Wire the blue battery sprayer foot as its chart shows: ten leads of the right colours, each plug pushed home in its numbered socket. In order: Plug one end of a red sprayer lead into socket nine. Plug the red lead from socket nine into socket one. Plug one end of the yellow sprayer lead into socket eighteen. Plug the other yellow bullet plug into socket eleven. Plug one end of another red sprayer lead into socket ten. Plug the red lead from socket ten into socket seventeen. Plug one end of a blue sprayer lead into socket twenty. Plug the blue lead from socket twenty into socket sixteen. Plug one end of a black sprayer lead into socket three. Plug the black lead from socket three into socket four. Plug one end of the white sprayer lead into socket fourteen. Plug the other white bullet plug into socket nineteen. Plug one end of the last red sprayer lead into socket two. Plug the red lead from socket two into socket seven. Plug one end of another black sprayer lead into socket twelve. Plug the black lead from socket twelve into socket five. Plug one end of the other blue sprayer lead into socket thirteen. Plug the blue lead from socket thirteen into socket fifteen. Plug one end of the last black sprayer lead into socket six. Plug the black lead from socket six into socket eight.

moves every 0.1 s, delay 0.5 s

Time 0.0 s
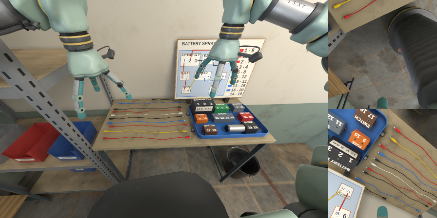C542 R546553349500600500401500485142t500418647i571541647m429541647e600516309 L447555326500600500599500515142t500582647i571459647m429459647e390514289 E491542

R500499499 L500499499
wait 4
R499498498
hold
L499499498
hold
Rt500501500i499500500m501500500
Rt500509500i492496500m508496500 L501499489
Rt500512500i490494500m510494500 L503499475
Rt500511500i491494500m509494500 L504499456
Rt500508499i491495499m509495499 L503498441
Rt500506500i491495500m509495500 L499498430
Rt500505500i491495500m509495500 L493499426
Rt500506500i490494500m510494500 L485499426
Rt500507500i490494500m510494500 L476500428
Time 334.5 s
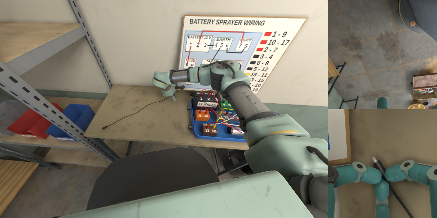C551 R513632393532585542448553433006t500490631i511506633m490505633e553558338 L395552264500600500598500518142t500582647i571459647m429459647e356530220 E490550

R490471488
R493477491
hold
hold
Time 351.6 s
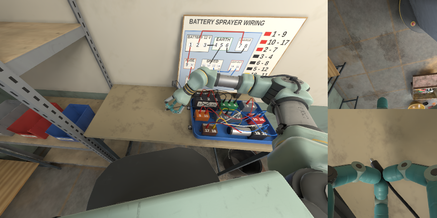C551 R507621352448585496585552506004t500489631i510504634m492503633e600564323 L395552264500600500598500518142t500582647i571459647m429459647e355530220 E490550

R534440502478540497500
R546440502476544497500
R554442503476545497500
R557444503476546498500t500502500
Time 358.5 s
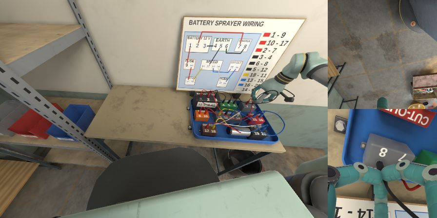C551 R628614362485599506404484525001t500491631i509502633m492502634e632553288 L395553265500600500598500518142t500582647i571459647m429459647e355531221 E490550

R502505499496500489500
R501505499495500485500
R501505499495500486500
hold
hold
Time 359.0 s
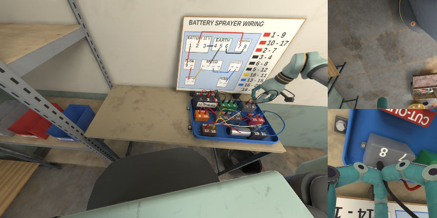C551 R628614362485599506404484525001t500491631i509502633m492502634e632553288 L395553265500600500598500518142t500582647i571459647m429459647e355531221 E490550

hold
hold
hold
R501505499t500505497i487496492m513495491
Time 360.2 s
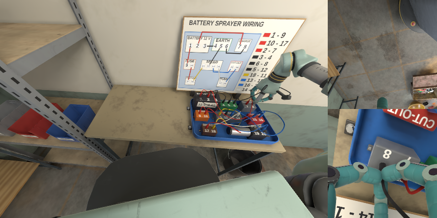C551 R628615362500600501403500525002t500491631i509502633m492502633e631552291 L395553265500600500598500518142t500582647i571459647m429459647e355531221 E490550

hold
hold
R502504499t500510493i480491484
R501500499t500506495i486495489m514494488
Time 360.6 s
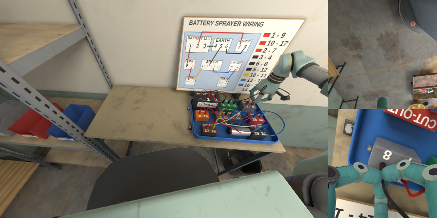C551 R628616362500600501403500525002t500491631i509502633m492502633e631553292 L395553265500600500598500518142t500582647i571459647m429459647e355531221 E490550

R501499499t500497500i498502496m502502496
R501498499t500491502i506507499m493507499
R500496499t500489503i508508500m491508500
R500492498t500492502i508507501m489508501
R502481497i505503501m495503501
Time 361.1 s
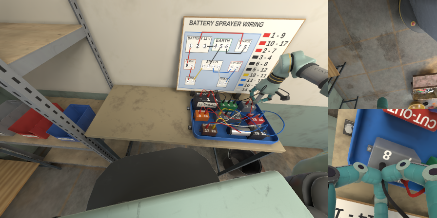C551 R628616362500600501403500525002t500491631i509502633m492502633e631553292 L395553265500600500598500518142t500582647i571459647m429459647e355531221 E490550

R507469496i501501500
R515454495
R522443491500501501500i499499500
R519437481502503504500
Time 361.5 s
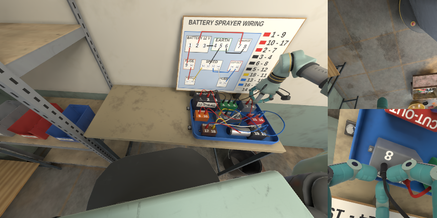C551 R628616362500600500403500525017t500482633i514508632m486508632e630553291 L395553264500600500598500518142t500582647i571459647m429459647e354531220 E490550

R512438467504507507500
R502453447505509510500
R495471431505511511500
R485486421505511512500
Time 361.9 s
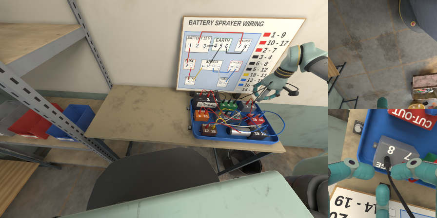C551 R631607361500600500403500525023t500481633i517510632m483510633e630550290 L395553264500600500598500518142t500582647i571459647m429459647e355531220 E490550

R475493420505511513500
R463496424504511514500e511532426
R452498429504511514500e505536434
R442499437503511515500e500538445
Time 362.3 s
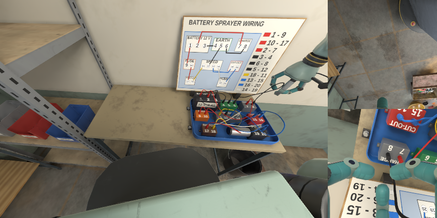C551 R634589351493600505405492531023t500481633i516509632m483510633e634547282 L395553264500600500598500518142t500582647i571459647m429459647e355531220 E490550

R436501445503511515500e496540456
R436505455502510514500e493539469
R441510465502509513500e491539478
R453517476501507511500
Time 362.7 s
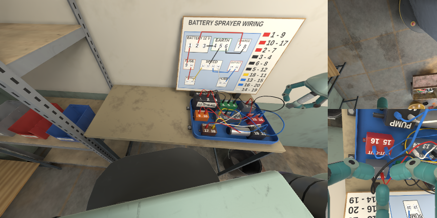C551 R627586327481597512412478542023t500481633i516509632m483510633e641554258 L395553265500600500598500518142t500582647i571459647m429459647e354531221 E490550

R467521485501505509500
R481518491
hold
hold
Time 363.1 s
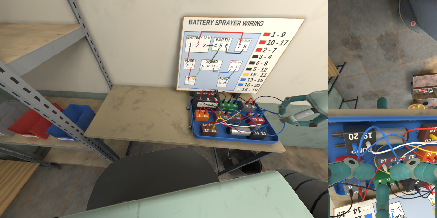C551 R608587311469593519422464551023t500481633i516509632m483510633e640566242 L395553265500600500598500518142t500582647i571459647m429459647e355531221 E490550

R500500499500500501500
hold
hold
R500499499
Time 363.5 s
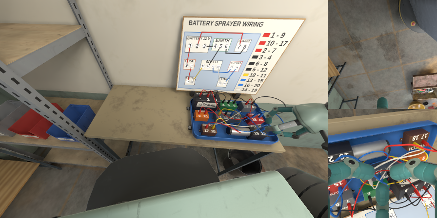C551 R597593306462590522428457554023t500481633i516509632m483510633e638577237 L395553265500600500598500518142t500582647i571459647m429459647e355531221 E490550

hold
hold
R500500499
hold
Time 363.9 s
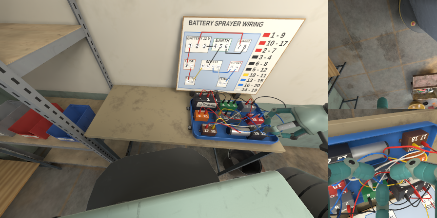C551 R597594306461590522429456555023t500481633i516509632m483510633e637578236 L395553265500600500598500518142t500582647i571459647m429459647e355531221 E490550

R501500499
hold
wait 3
Rt500492500i507504500m493504500
Rt500486502i515509504m486508504
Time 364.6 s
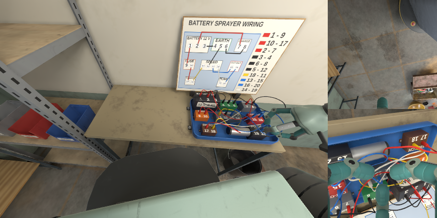C551 R597594306461590522429456554023t500481633i516509632m483510633e637578236 L395553265500600500598500518142t500582647i571459647m429459647e355531221 E490550

Rt500483509i521512514m479512514
Rt500475513i521512512m480512512
Rt500474510i521512508m479512508
Rt500471505i524514503m476514502
Rt500471501i526515501m473515501
Rt500477501i520512501m480511501
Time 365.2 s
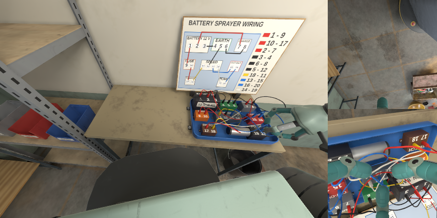C551 R597594306461590522429456554035t500474633i521512633m478513633e637578236 L395553265500600500598500518142t500582647i571459647m429459647e355531221 E490550

Ri514508500m486508500
hold
Rt500496500
Rt500497499
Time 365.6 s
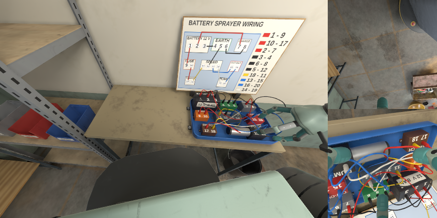C551 R597594306461590522429456554095t500444647i548528646m452528646e637578236 L395553265500600500598500518142t500582647i571459647m429459647e355531221 E490550

hold
hold
hold
hold
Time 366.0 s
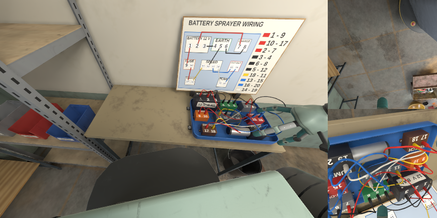C551 R597594306461590522429456554142t500421647i570541647m430541647e637578236 L395553265500600500598500518142t500582647i571459647m429459647e355531221 E490550

hold
hold
hold
hold
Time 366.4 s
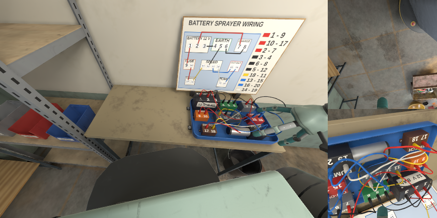C551 R597594306461590522429456554142t500418647i571541647m429541647e637578236 L395553265500600500598500518142t500582647i571459647m429459647e355531221 E490550

hold
hold
hold
hold
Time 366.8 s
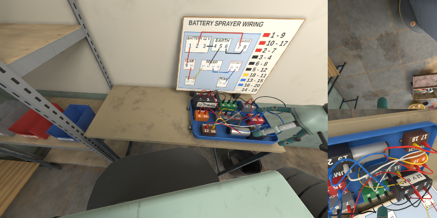C551 R597594306461590522429456554142t500418646i571541647m429541647e637578236 L395553265500600500598500518142t500582647i571459647m429459647e355531221 E490550

hold
hold
hold
hold
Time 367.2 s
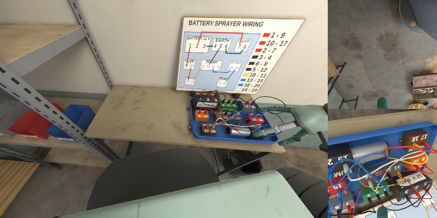C551 R597594306461590522429456554142t500418646i571541647m429541647e637578236 L395553265500600500598500518142t500582647i571459647m429459647e355531221 E490550

done
